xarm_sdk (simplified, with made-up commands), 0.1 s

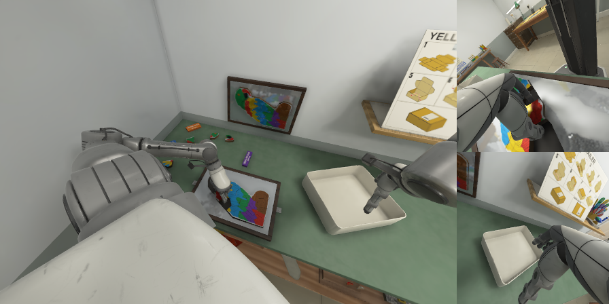R 561 -24 305, 0 0 -100, 100 0 0, 104, tips 9 -10 133, 25 112 135, 7 113 135, -11 113 131. L 314 372 27, 0 0 -100, 8 100 0, 37, tips 12 -13 134, 16 -83 135, 7 -48 71, -11 -45 62. Base. Head 50 47. Camera 106 63 719, 44 52 -73, 77 -64 0
right.set_servo_cartesian([561.0, -23.6, 305.1, -179.9, 0.1, 90.0])
right.set_gripper_position(850)
right.move_thumb(8.8, -10.0, 133.1)
right.move_index(24.9, 112.2, 134.9)
right.move_middle(6.5, 112.7, 135.3)
right.move_ring(-11.4, 113.1, 131.3)
left.set_servo_cartesian([314.3, 371.5, 27.0, -180.0, -0.2, 175.1])
left.set_gripper_position(300)
left.move_thumb(12.4, -12.6, 134.0)
left.move_index(15.7, -83.2, 135.5)
left.move_middle(6.8, -47.6, 71.1)
left.move_ring(-11.0, -45.2, 62.5)
base.move(0.0, 0.0, 0.0)
head.move(50.0, 47.0)

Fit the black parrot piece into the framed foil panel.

right.set_servo_cartesian([561.3, -23.7, 304.9, -179.9, 0.1, 90.0])
left.set_servo_cartesian([314.3, 371.7, 27.0, -180.0, -0.2, 175.2])
left.set_gripper_position(304)
left.move_thumb(12.7, -12.7, 134.0)
left.move_index(15.7, -86.2, 135.5)
left.move_middle(6.8, -46.6, 78.1)
left.move_ring(-11.0, -43.2, 69.5)
base.move(0.0, 0.1, 0.0)
